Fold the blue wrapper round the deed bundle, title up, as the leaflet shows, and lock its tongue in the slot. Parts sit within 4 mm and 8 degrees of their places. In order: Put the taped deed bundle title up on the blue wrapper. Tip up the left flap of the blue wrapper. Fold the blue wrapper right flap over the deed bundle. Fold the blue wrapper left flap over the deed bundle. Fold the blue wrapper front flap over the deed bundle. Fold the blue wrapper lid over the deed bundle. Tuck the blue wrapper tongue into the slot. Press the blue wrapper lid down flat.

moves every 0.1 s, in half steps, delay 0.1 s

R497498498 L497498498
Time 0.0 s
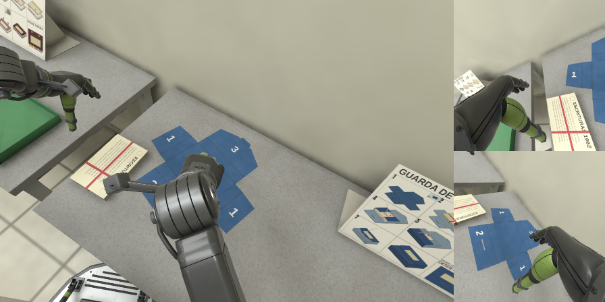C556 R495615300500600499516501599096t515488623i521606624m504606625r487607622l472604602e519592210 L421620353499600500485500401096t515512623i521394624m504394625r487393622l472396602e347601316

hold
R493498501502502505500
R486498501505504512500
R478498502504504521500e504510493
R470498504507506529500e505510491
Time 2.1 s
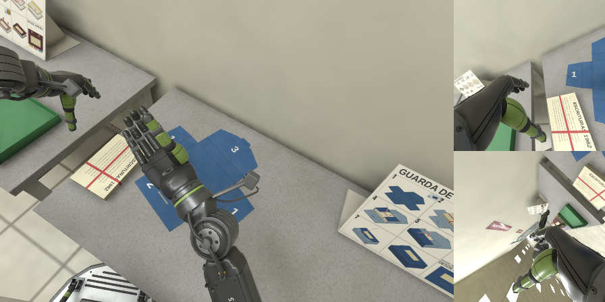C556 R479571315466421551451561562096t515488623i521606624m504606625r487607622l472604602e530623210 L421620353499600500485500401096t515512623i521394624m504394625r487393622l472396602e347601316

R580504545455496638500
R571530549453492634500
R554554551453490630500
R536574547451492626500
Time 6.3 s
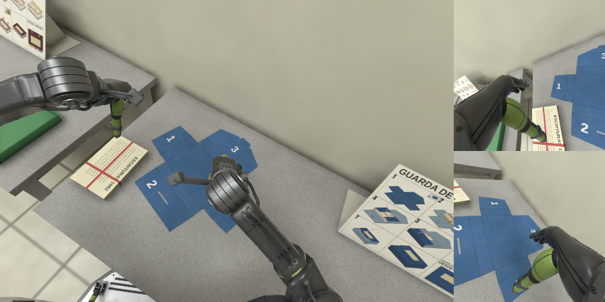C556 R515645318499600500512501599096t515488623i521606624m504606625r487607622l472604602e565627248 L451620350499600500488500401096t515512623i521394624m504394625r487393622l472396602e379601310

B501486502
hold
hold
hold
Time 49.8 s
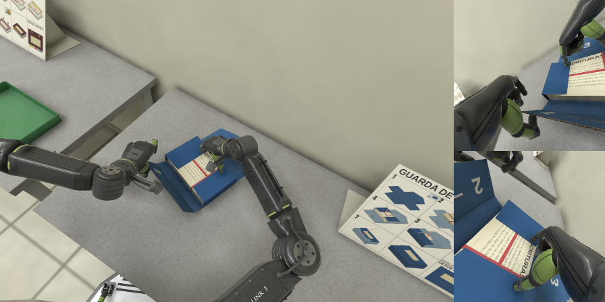C556 R509677354502600499434502575065t515491623i515599625m506544574r490540566l478539560e557635271 L461664345507595530479531407028t516483607i516423608m506456575r490460566l479461560e376618315

hold
hold
R506528494 L521492523497500496500
R506526494i502491502 L544484545494500494500t501500499
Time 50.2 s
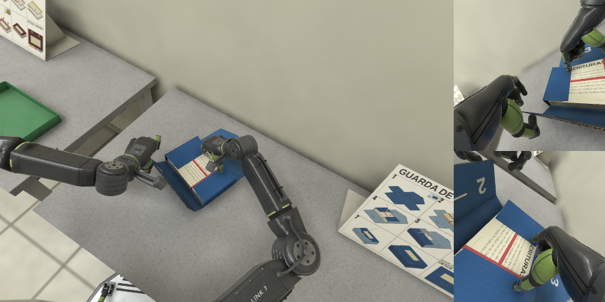C556 R509677354502600499434502575065t515491623i515597626m506544574r490540566l478539560e557635271 L461663345507595530479531407028t516483607i516423608m506456575r490460566l479461560e377618315

R507524492 L555490558490500490500
Ri502493502 L556502563483500486500
Ri501496501 L550518562477500483500
Rt500505501i500498500 L542532556475500479500
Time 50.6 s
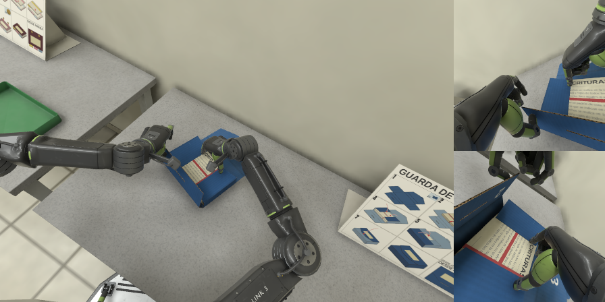C556 R509677354502600498434503575061t515492623i516594627m506544574r490540566l478539560e557635271 L472661356513597522481524405028t516483606i516423608m506456575r490460566l479461560e384620316

R503524495i500499500 L529548543470500479500
Ri500499500 L516556532468502480500
Ri500499500 L508556523468506480500
Ri499500500 L500552516470506481500
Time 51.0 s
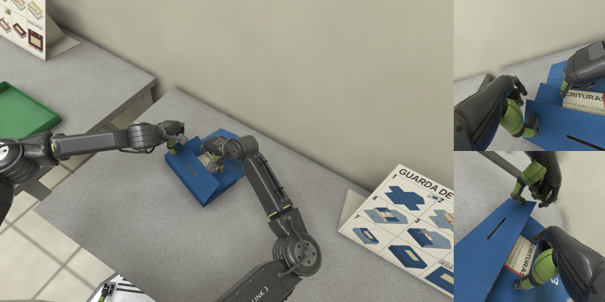C556 R510677354502600498434503575061t515494624i516596627m506544574r490540566l478539560e557634271 L480672365529596497482502402028t517482606i516423608m506456575r490460566l479461560e389632317

Ri499501500 L498540508480504487500
Ri499502500 L496528503
L497518501t498501500
Ri499503499 L497514501
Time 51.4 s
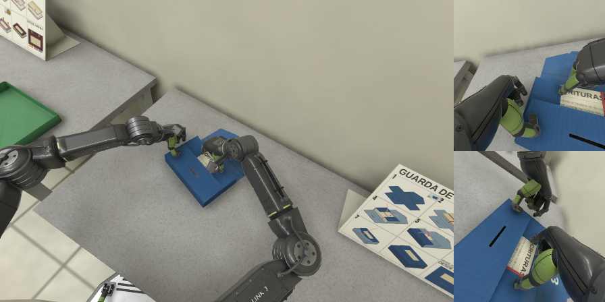C556 R510677354503600498434504575061t515494624i515597626m506544574r490540566l478539560e557634271 L481678366537592484479492403027t518482606i516423608m506456575r490460566l479461560e388637317

Rt501503501i500504499
Lt497501500
Ri500505499 Lt496501500
hold
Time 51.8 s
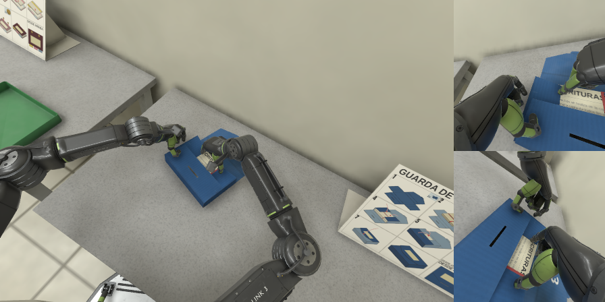C556 R510677354503600497434504575062t515494624i515600626m506544574r490540566l478539560e557634272 L481678366537592484479492403028t518482606i516423608m506456575r490460566l479461560e388637317

hold
Rt502503501 Lt496501500
R504510497 L497518501t495501500
R507480499 L497522501
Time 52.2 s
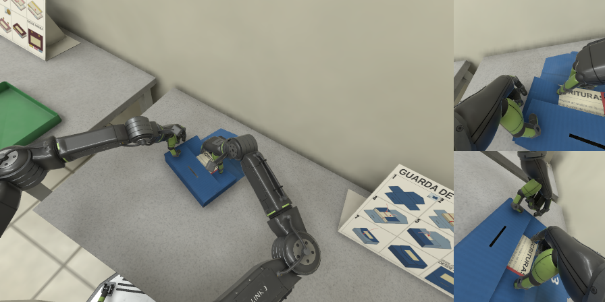C556 R510677353504600497434505575062t515494624i515600625m506544574r490540566l478539560e557634272 L481678366537592484479492403028t517483606i516423608m506456575r490460566l479461560e389637317

R509458505t501503501i500499500 L496526500
R510464510502506501500t499508501i500493501m500500499r500500499l501500499 L497528498
R511488513500514500500t499515502i500486503m500500497r500500497l501500497 Lt495501500
R516498516500522500500t500526500i501477502
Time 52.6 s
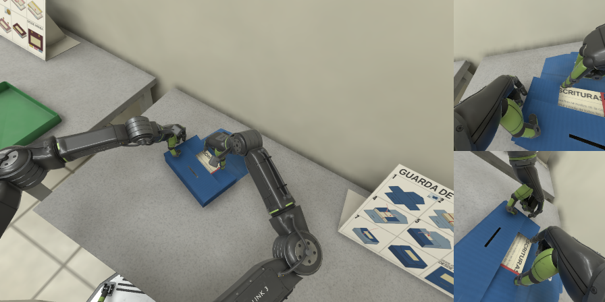C556 R512672355503600496438505578048t515504626i515590628m506544573r490540565l479539559e557632272 L481678366537591484479492403028t517483606i516423608m506456575r490460566l479461560e388637317

R521498516498530499500t500497499i500507498m500500501r500500501l500500501
R528498516497536501500 Li500501500
R530498519498542499500t499487498i499514497e500488500 Lt494501500
R533500523497546498500i500502498e497482501
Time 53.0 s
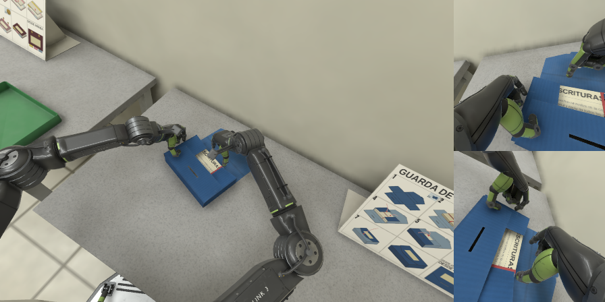C556 R518672358502600495457506590050t515504625i515594626m506544574r490540566l479539559e557632271 L481678366537591484479492403028t517483606i516423607m506456575r490460566l479461560e388637317

R536500527497548498500t500501499i500493496 L496528500
R539500529496550500500t500503496i500497499 Lt495501501
R541502530496548500500t500505493i500494493
R543508533497544501500t500507499i500493501r500500499
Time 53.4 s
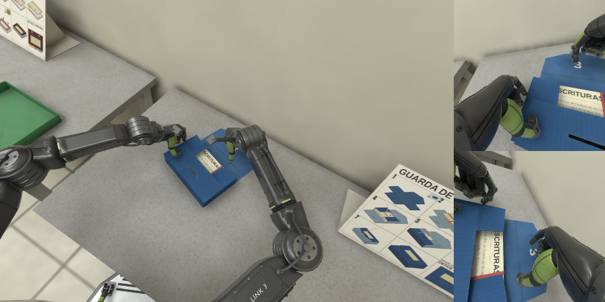C556 R527672364500600491496509599045t515507621i515589623m506544574r490540566l479539560e555628274 L481678366537591484479492403028t517483606i516424607m506456575r490460566l479461560e389637317

R544512536498542499500t500498502i500499499r499500500
R544516536497536498500t500500498i500497493r500500501 Lt494501500
R542514535498528499500t500500493i500498492r500500501
R541516534500520500500t500502493i500497492 Lt493501500
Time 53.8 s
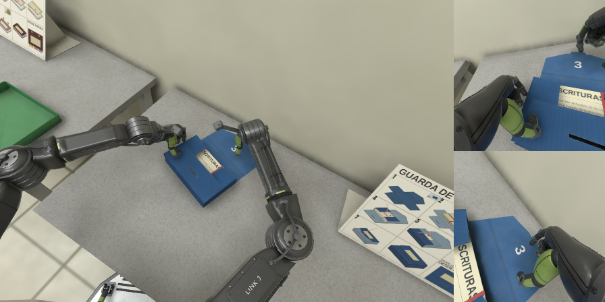C556 R537675371497599489523511597040t515509619i515583616m506544574r490540566l479539560e550629279 L481678367537591484479492403028t517483606i516424607m506456575r490460566l479461560e389637317

R539518538500512500500t500504492i501497492 Li500499500
R535524540t500505492i501496493
R531530538t501505492i501496495 Lt494501501
R526534535t500505495
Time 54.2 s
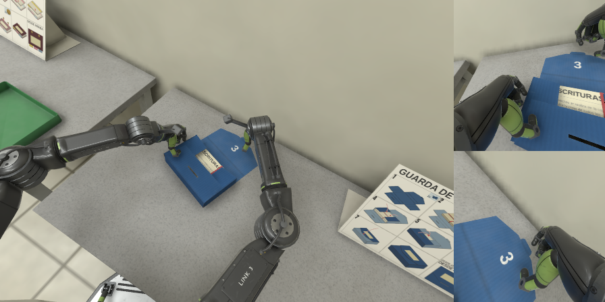C556 R545679378496599489528511595033t516513610i516579608m506544574r490540566l479539560e545631284 L481678366537591484479491403028t516483606i516423607m506456575r490460566l479461560e389637317

R518530526t500502500i500497499r500500499
R507528513t500502499i500499500
R501524503
R498522499500502500500
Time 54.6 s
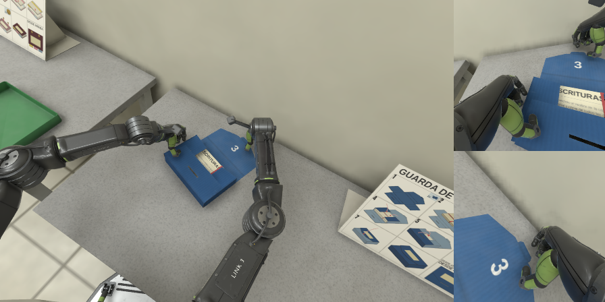C556 R548687383497599489528511595028t516517607i516576607m506544574r490540566l479539560e539635289 L481678367537591484479491403028t517483607i516423607m506456575r490460566l479461560e389637317

R496514495
R493506492
R491504488e518492487
R488502484 Lt493500500
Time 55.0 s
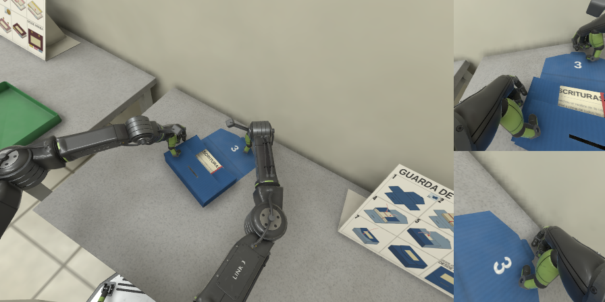C556 R547688381497599490529511595027t516518606i516576607m506544574r490540566l479539560e541635287 L481678367537591484479491403028t517483607i516423607m506456575r490460566l479461560e389637317

R489502487
R493500492
hold
Ri500496500
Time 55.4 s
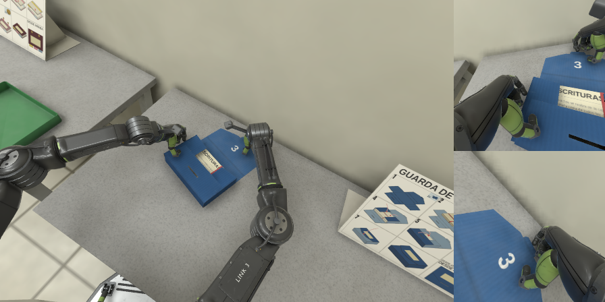C556 R546688380496599490529511595029t516518606i516580608m506544574r490540566l479539560e544635286 L481678366537591484479491403028t516483606i516423607m506456575r490460566l479461560e389637317

Ri500495500
R497502498i500494500 Lt493500500
hold
R495502497501498498500i501493500
R492500498506498497500
R490498497514498496500i501492499
R490496497519498495500
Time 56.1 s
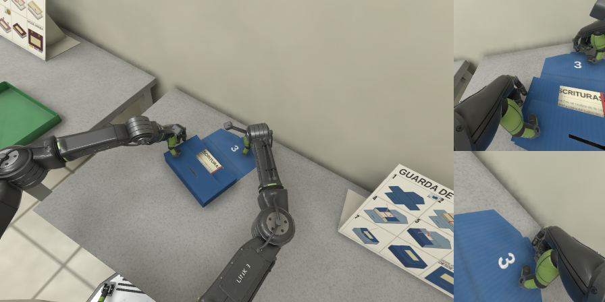C556 R546688380498600494529507596029t516518606i515579609m506544574r490540566l479539560e547635283 L481678366537591484479491403028t516483606i516423607m506456575r490460566l479461560e389637317

R489494496519498495500i501491498 Li500501500
R487494495519500495500i501491497 Lt493500501
R485494494516498495500i501494499
R483496493513498498500t500502500i500496499l500500499
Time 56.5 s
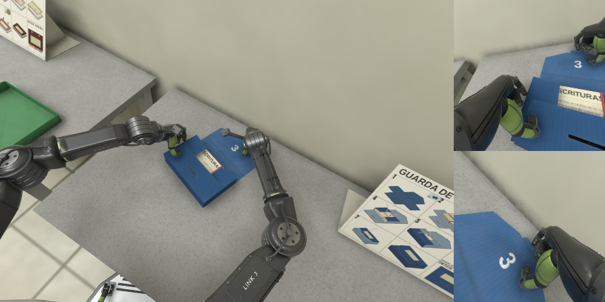C556 R546687380502600506529493595029t516518606i515579609m506544574r490540566l479539560e551635279 L481678366537591484479491403028t516483606i516424607m506456575r490460566l479461560e388637317

R482498492507498499500t501505500i501493499m500500497r500500497l500500497
R482498492t501506499l501500497
R481500494497496501500i502490498m500500497r500500497 Li500499500
R483502493492498502500i501492498m500500497r500500497l501501498 Lt494501501
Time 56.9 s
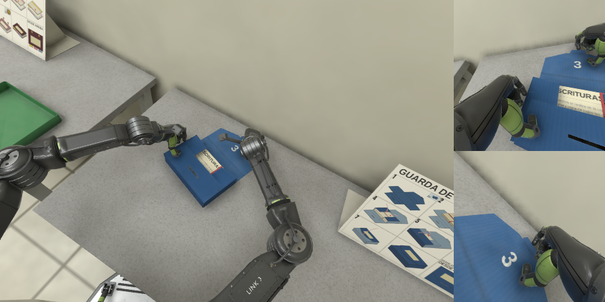C556 R544686378504599512529487595024t517523606i515579610m506544571r490540563l479539557e553635276 L481678366537591484479491403027t516483606i516424607m506456575r490460566l479461560e388637317

R488504493486498504500i501495498m500500497l501500498
R491504495484498505500t499493501i500501499m500500503r500500502l500500502
R492506498482500504500m500500505l500499504
R497506501482500504500m500500505
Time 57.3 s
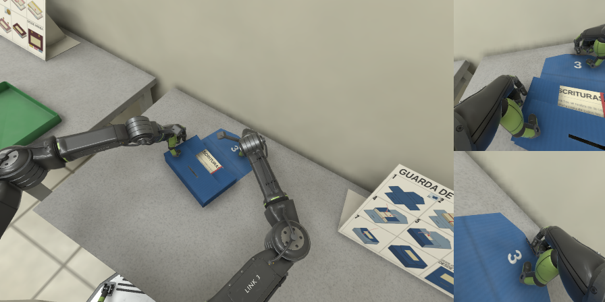C556 R542687377500600503528497596023t516521606i516575607m506543571r490540563l479539557e551635279 L481678366537591484479491403028t516483606i516423607m506456575r490460566l479461560e389637317

R499506502484500505500t500498500r500500502
Ri499503500r500500502l500500501
hold
Ri499503501
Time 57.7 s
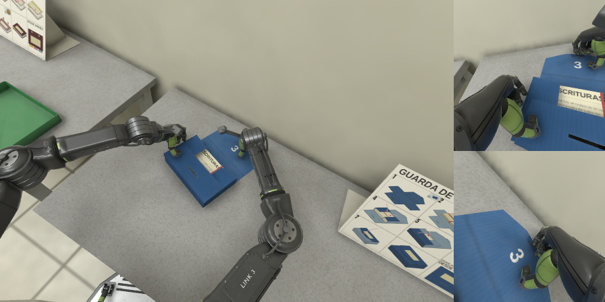C556 R541688376498600494528506596027t516517606i516575607m506544574r490540565l479539559e548634281 L481678366537591484479491403028t516483606i516423607m506456575r490460566l479461560e389637317

hold
R501494503497500501500
R506478506493500501500
R510470510492500502500i500501501
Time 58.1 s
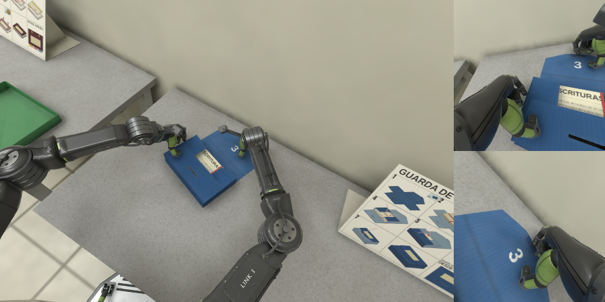C556 R542686377498600492528509596028t516517606i516578608m506544574r490540566l479539560e547634282 L481678366537591484479491403028t516483606i516423607m506456575r490460566l479461560e389637317

R515480518495500502500
R519500520i500499500
R515516515 Lt494502500
R505522507
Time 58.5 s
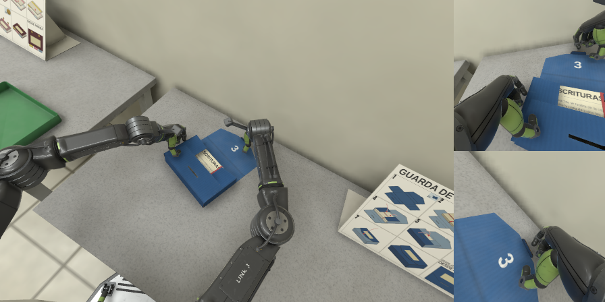C556 R546685380497599489528512595028t516517606i516577608m506544574r490540566l479539560e543634286 L481678366537591484479491403028t516483606i516423607m506456575r490460566l479461560e389637317

R494520503495500502500 Lt494502501
R487514499492500502500i500499500
R487506495
R491504488e512492491 Le496512500
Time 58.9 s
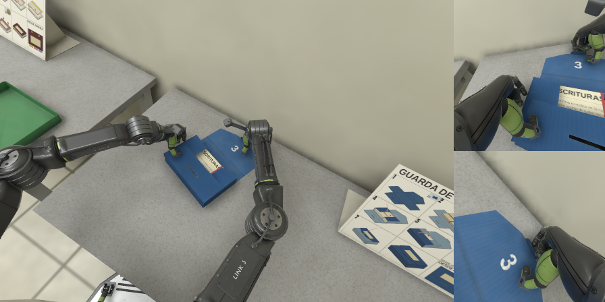C556 R544688380496599486528515595028t516517606i516576607m506544574r490540566l479539560e541635288 L481678367537591484479491403029t517483607i516423607m506456575r490460566l479461560e389637317

R491504483 Lt494501500
R491502483
hold
R494502494497500501500
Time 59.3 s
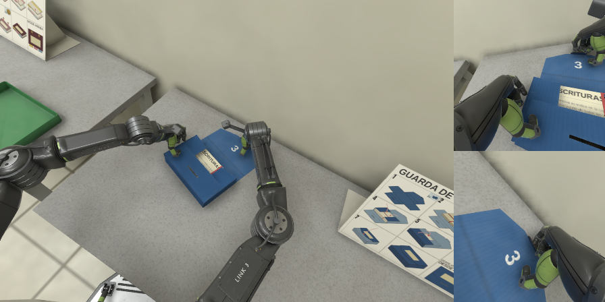C556 R543688378496599486528514595030t516517606i516580608m506544574r490540566l479539560e544633286 L481678367537591484479491403029t516483607i516423607m506456575r490460566l479461560e389637317

Ri501495500 Lt494500500
Ri501494499
Ri501493499
Ri501492499 Lt494500501
R496500495i501491499
R497494496i501490499
